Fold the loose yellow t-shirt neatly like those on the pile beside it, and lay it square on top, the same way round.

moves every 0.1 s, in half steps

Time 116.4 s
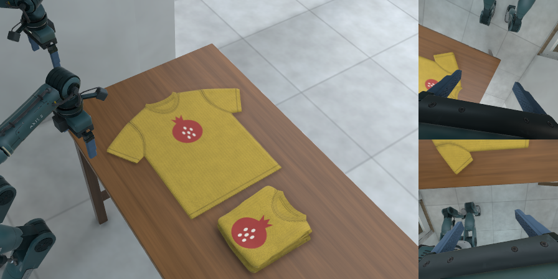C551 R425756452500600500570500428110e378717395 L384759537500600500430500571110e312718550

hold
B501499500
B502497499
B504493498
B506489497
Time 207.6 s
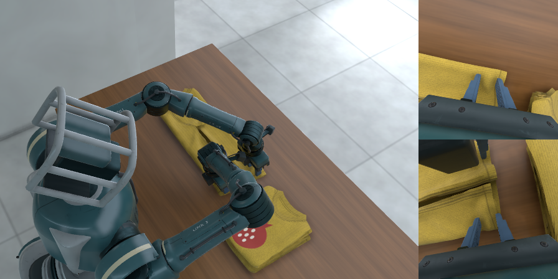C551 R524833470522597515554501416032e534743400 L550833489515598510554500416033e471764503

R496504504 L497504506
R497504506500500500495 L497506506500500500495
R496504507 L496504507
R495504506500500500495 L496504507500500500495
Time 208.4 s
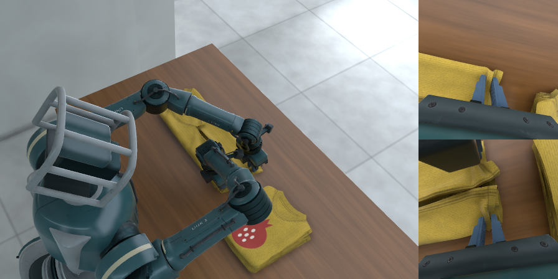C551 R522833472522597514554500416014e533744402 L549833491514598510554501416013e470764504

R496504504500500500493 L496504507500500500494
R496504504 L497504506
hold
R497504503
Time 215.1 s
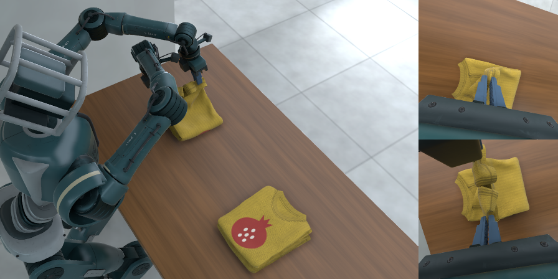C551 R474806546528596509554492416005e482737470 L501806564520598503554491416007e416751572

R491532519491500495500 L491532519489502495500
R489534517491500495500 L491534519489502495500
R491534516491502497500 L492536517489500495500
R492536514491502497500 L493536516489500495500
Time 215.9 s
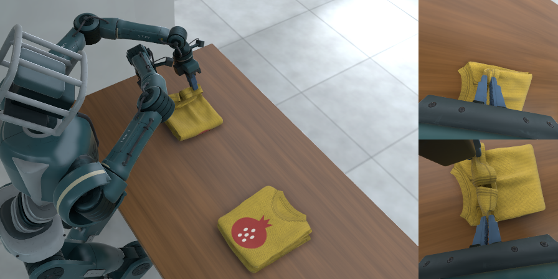C551 R470822552532595497553479418005e473750483 L498822570527595486552473419007e408763580

R495538511493500499500e489552523 L495538511490500496500
R496524507 L497522506
hold
L501500499
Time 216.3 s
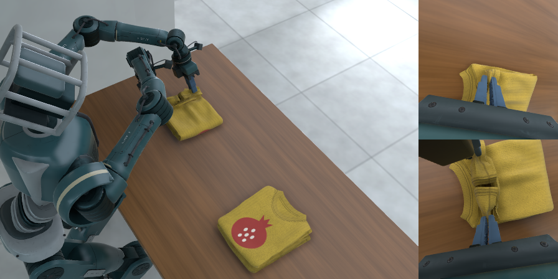C551 R470826554533594495553477418005e471757486 L497826571529594483552470420007e407766581

hold
hold
R499498501503500503508 L497498503504500504505
R496498504509500505521 L495498506510500507518
R496498504510500507500 L496496507512500508500
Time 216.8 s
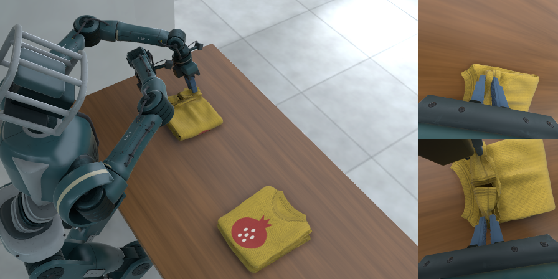C551 R469825554531595498553480418014e473756485 L497825572527595486552474419019e408765581

R499498504510500507524 L497498506512500508519
R499496501509500505500 L500496503512500508500
R500496500509500505518 L500498500512500508516
R500496500509500508500 L500496500512500508500
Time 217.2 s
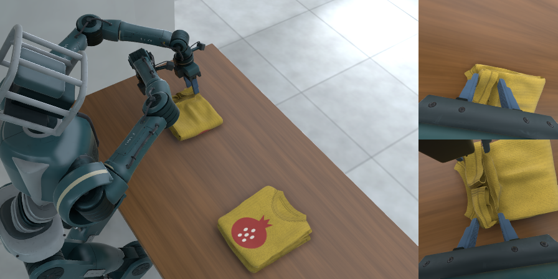C551 R469825555527596504554488417047e476755482 L496825573521598494553484417047e411763579

R503496500509500508516 L500496500512500508517
R501498499509500505500 L501496499512500508500
R501498499509500505517 L500498497512500508517
R501496499509500505500 L500496497512500508500
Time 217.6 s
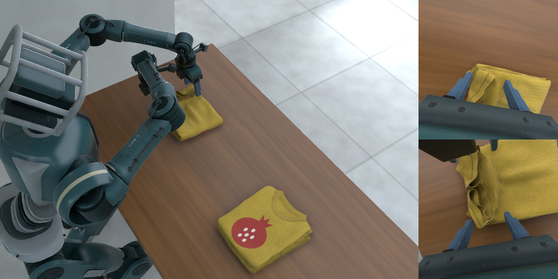C551 R469824554522597510554497416071e481754479 L496824572515599503554494416072e414761576

R503496497507500504500 L501496499511500505500
R501496499504500504500 L501498499507500504500
L500500500
hold
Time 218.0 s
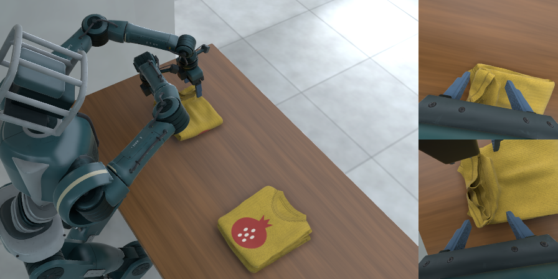C551 R469823554519597514554501416076e483754477 L497824572511599508554501416076e416759574

hold
R501510501504500498500 L499510499501500501500
R504520501507500498500 L497520497504500504500
R506520503508500500500 L497522497507500504500
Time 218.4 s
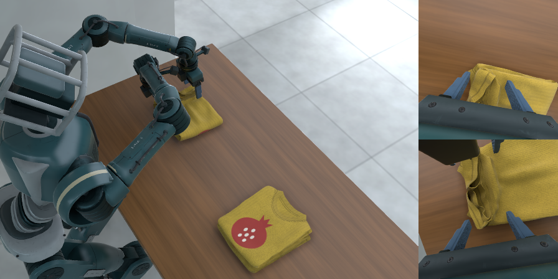C551 R470826554520597516554503416076e484755477 L496826572510599509554502416076e417760574

R503512503507502501500 L497514500507500504500
R497506509509500503500 L493506504507500504500
R491502516509500505500 L489502515506500505500
R485498525509500505500 L484498523509500505500
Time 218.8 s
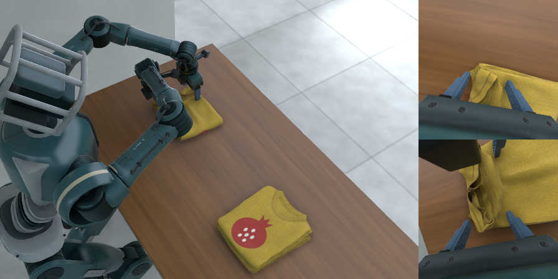C551 R469827556518596522554509416076e486756476 L495828573507599514554508416076e418760573

R480498533509500505500 L478498532510500507500
R477498536510500507500e485506513 L474498533510500507500
R479500535510500507500 L476500535509500505500
R480498533510500507500 L478498532510500507500
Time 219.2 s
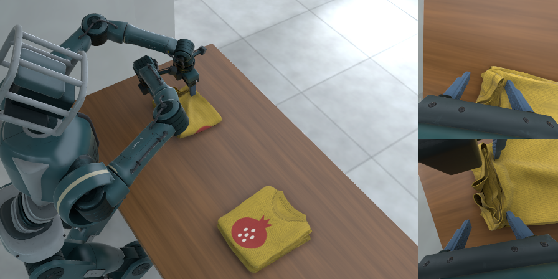C551 R465827563514595529553517417076e483758479 L490827580503598521553517417076e415759575

R478498532512500508500 L480498530512500508500
R480498530513500509500 L480498530512500508500
R480500530513500509500 L480500530512500508500e499488499
R480500530512500508500 L480500530512500508500
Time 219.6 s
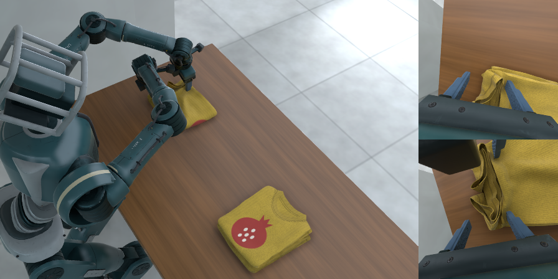C551 R461827570508593537552528419076e481761480 L486827587497596529552527419076e414757575

R481498529510500507500 L483498527512500508500
R484498523509500505500 L484498523507500507500
R488496519506500503500 L487496520504500504500
R489488515 L489486517
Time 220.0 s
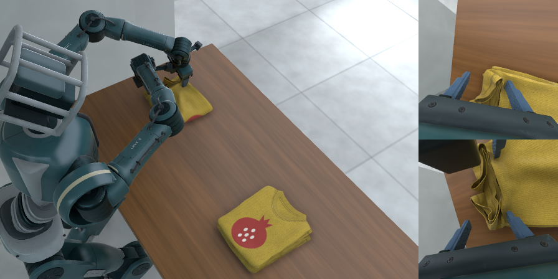C551 R457826575504591542550534421076e479763482 L482827591493594535550533420076e414756575

R492474512501500501494 L491474513501500501494
R495460509e492476500 L493460510
R496452504 L496452507
R497466503 L496468504
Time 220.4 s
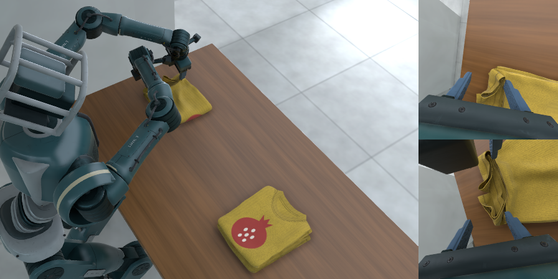C551 R456818577504590543550535421070e477759483 L481819594492593535550534421070e411753576

hold
L500500500
hold
hold
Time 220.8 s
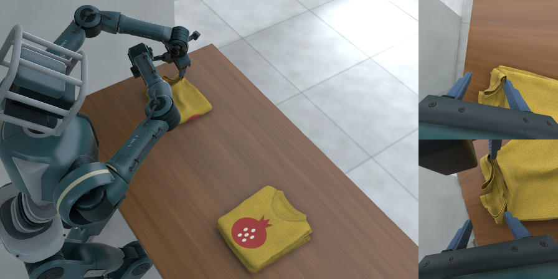C551 R456817577504590543550535421070e477758483 L480817594492593535550535421070e411752576

hold
hold
hold
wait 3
R501498496499500499496 L503498497499500499496
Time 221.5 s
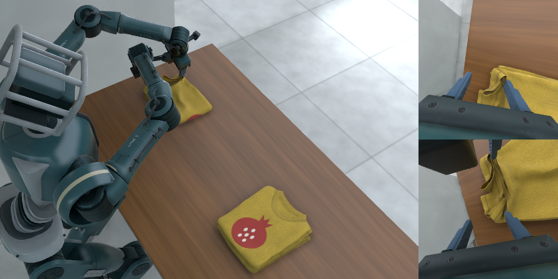C551 R456817577504590543550535421070e477758483 L480817594492593536550535421070e411752576

R512490481494498497500 L515490481496500496500
R524482462489498495496 L527482462490500493492
R531480452487500493500 L532480454488500492500
R528484452487500493497 L532484454488500492497
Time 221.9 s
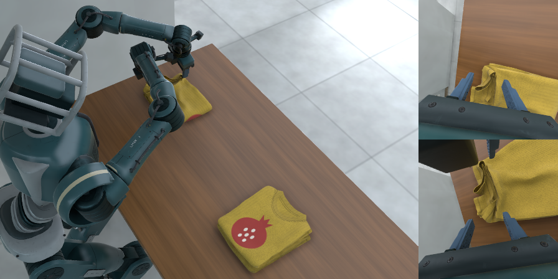C551 R460814570507593537552528419062e481755480 L485814588496595530552528419061e413751574

R530488454487500493500 L532488454488500492500
R530492454487500493496 L532492454488500492497
R530494454487500493500e518482478 L532494454488500492500
R530498454487500496500e518480475 L532496454488500492497
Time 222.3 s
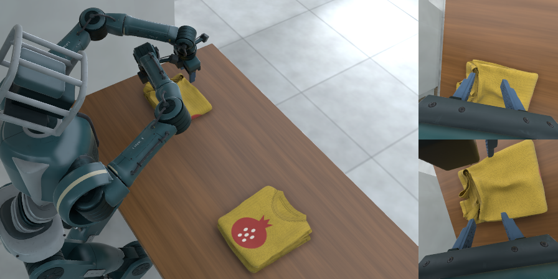C551 R466812561511595528553518417055e485751475 L492812578502598522553518417055e417752572

R531502452487500496500 L532500454490500493500
R531504452489498495495 L534504455491500495500
R530510454490498496500 L534510452491500495500
R531514455490500496500 L532516454491500495496
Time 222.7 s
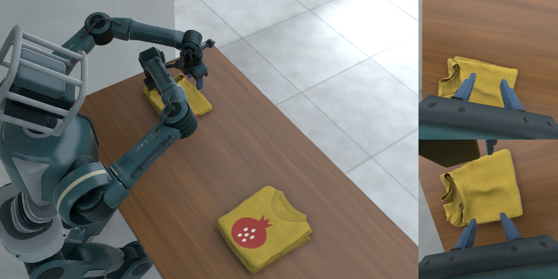C551 R472813552514597521554511417050e490749469 L499813569506599516554510416052e422754568

R530520457490500496500 L532520454493500493500
R528522455491500497496 L534522455493500493500
R530528454491500497500e522502474 L534526455493500496500
R528528458491502497500e518500475 L531528455493500496500
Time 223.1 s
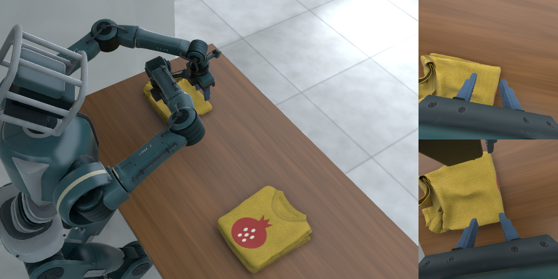C551 R479818541516598514554503416046e495750463 L507818558510599510554503416048e427757564

R518518475e509500487 L519520471
R505506491 L507506493499500499497
L500500500
hold
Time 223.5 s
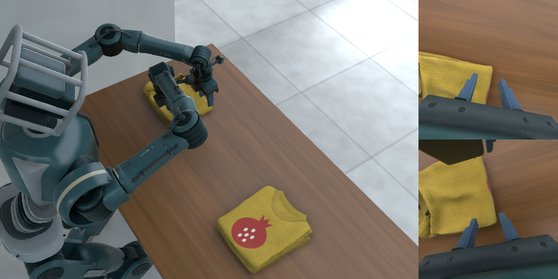C551 R481820537517598512554501416046e496750461 L509820555511599508554500416045e429759562

hold
hold
hold
R500514500500498500500 L495514509
R500528500 L489528517500498500500
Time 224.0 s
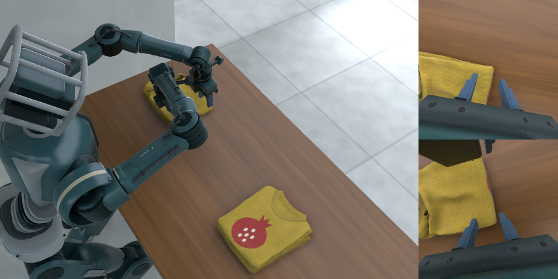C551 R481822537517598512554501416046e496750462 L508822556511599508554500416045e429759562

R500532500500498500500 L489534517
R501528501500498500500 L495528511501498499500
R500524500 L496522504
R500520500 L499520501
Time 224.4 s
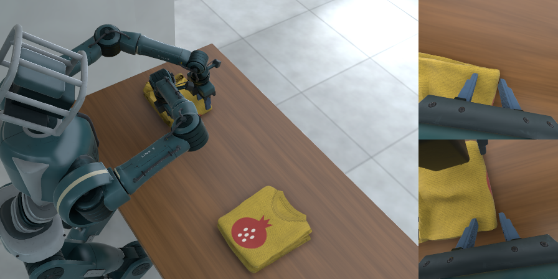C551 R481827537517598512555501417046e497754462 L507827558511599508555501417045e427762565

R500516500 L500518500
R500514500 L500514500
hold
hold
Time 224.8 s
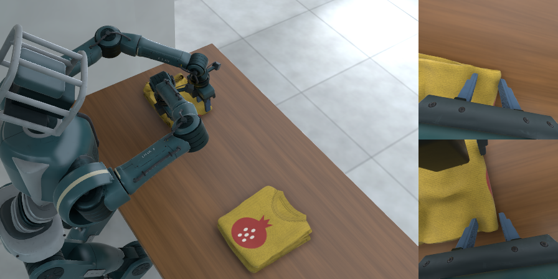C551 R481830537517598512555501417046e497755463 L507830558511599508555501417045e428763565

hold
R499500501499500499496 L500500503500500500496
R499500504499500499491 L499500504500500500490
R497502506 L497502506
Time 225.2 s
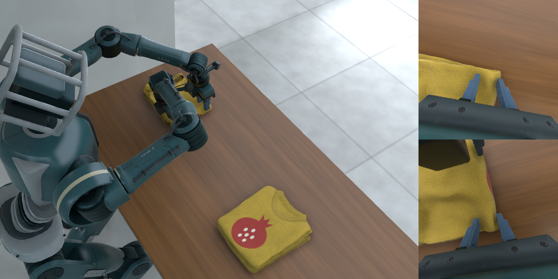C551 R481830538517598512555500417037e496755464 L507830558511599508555501417035e427763565

R496502504500500500496 L496502504500500500497
R496500504 L496502504
R499500504500500500495 L497500506500500500495
R499502504 L497500506
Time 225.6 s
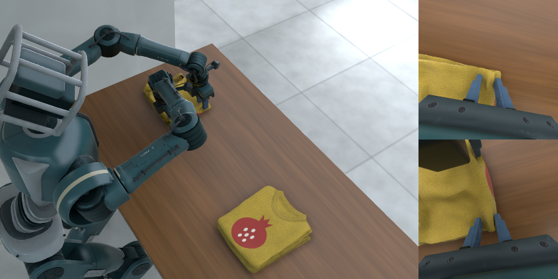C551 R481830539517598512555500417028e496755464 L506830559511599508555501417028e427763566

R496502504500500500495 L497500506500500500495
R496500504
R497500506500500500495 L497500503500500500496
R497502506 L496502504
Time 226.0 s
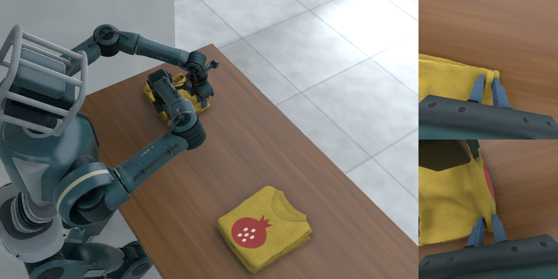C551 R480830540517598512555500417018e495756465 L505830560511599508555501417019e426763566

R496502504500500500495 L497502506500500500495
R496502504 L497502506
R496502504501500501493 L497502506500500500493
R497502506501500501493 L497502506500500500493
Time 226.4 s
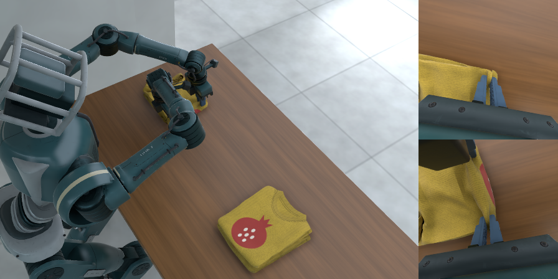C551 R479830541517598512555501417008e495756466 L505830561512599508555500417009e425763567

R499502504 L497502506
R497502503
hold
L500502503
L500500503
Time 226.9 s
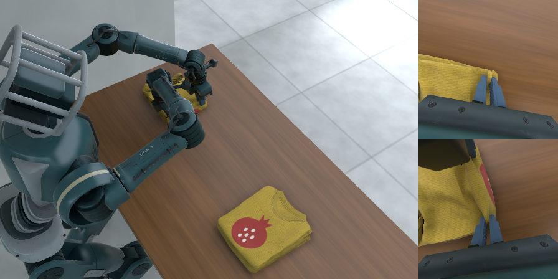C551 R479830541517598512555501417008e494756467 L504830562512599508555500417009e425763567

R499500501
hold
L499502501
R500502500
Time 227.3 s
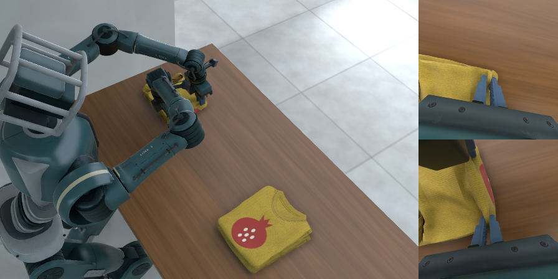C551 R479830541517598512555501417008e494756467 L504830562511599508555500417009e425763568

hold
hold
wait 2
R499492501500496500500 L500492500500496500500
R499480501499492499500 L500480500500492500500
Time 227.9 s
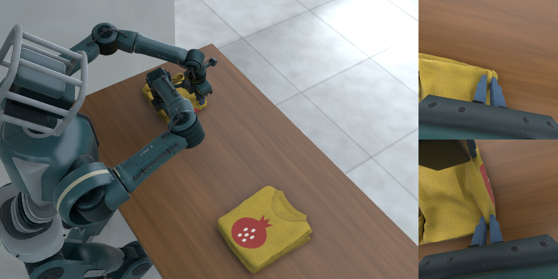C551 R479830541517598512556501417008e494756467 L504830562511599508556500417009e425763568

R499472501499492499500e496482499 L500472500500492500500
R499470501500492500500e497480497 L500470500500494500500
R499468501 L500468500500496500500
R499464501499496501500 L500464500499496499500
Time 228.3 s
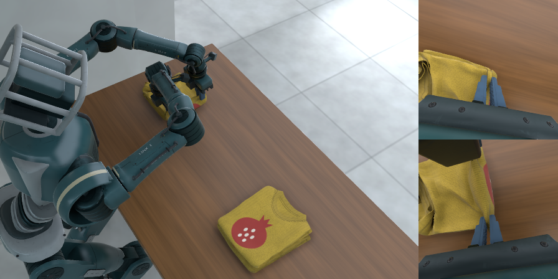C551 R478822542517598513561500420008e494752466 L504823562511599509560500420008e424760567

R497460500 L497460500
R496456499500500500500 L496456499
R494450497 L497450497
R494446497 L496446496
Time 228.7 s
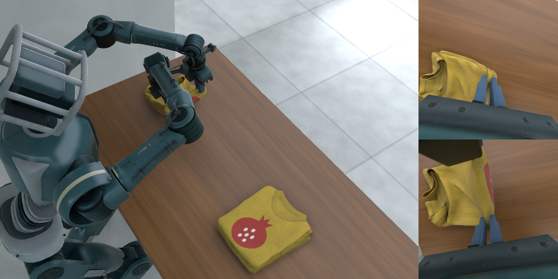C551 R477812542516598513561500421008e493748465 L504813562512599508561499421008e423755567

R494444497500502500500e489468495 L494442495501502499500
R493440496 L494440495e493464493
R490438496 L493438496
R491440495 L493440496
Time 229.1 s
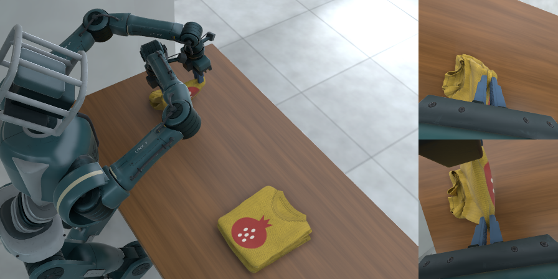C551 R476799541517598513560500420008e491741463 L502799561512599509560500420008e421748566

R491444495 L491444495500502500500
R491444495 L493444493
R491446495 L493444493
R491448492 L491448492
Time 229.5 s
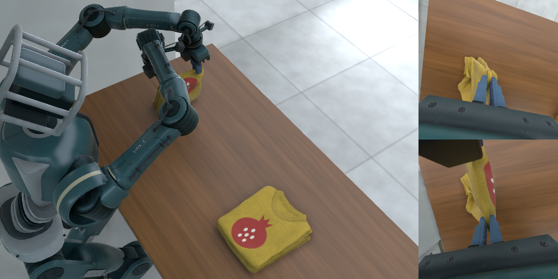C551 R474788540517598513560500420008e489737462 L501787559513599509560499420008e420743565

R493450490 L491450492
R493450490e487472491 L490450490
R491450489 L491450489501498501500
R491450486 L490450488
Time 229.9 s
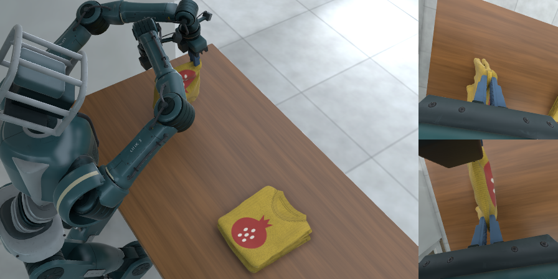C551 R472777538517598513560500420008e487731460 L499777557512599509560500420008e419738563

R491452483500498500500 L490452488500498500500
R491454483 L491454486
R489454482499498501500 L490454485500498500500
R489454482499498501500 L488454483
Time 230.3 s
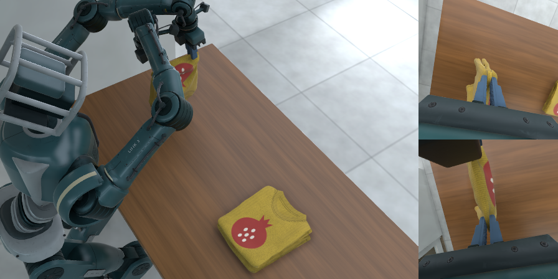C551 R471767534516598513561500421008e486728457 L496766554512599509561500421008e418734560

R489454482500496500500 L488454483500498500500
R489458482 L488458483
R494474489 L493474490500498500500
R498490496
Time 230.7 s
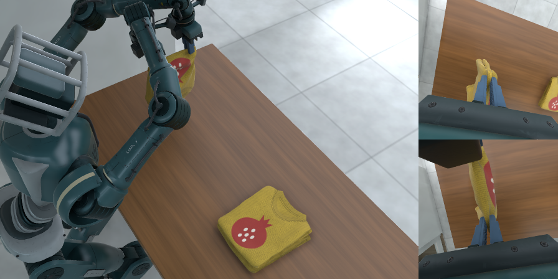C551 R469759531516598513562500422008e484724455 L494759551512599510562500422008e418730557

hold
hold
hold
hold
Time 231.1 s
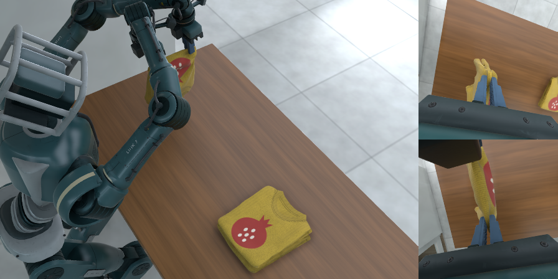C551 R469759531516598513562500422008e484724455 L494759551512599509562500422008e418730557

hold
hold
hold
hold
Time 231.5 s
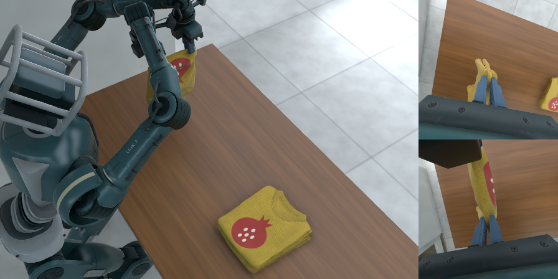C551 R469759531516598513562500422008e484724455 L495760552512599509562500422008e418730557

hold
hold
hold
hold
